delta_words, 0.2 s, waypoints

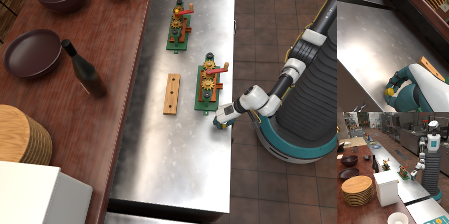R 134 1061 448, 0 100 1, -99 0 -13, 11, tips 15 34 125, 24 60 126, 6 59 125, -9 40 58, -21 40 53. Base. Camera 1078, -10 89 44, 99 11 0

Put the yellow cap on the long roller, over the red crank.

R up 23 close 11t501511496i499494498m499496498r499501499l500501499 B500500500
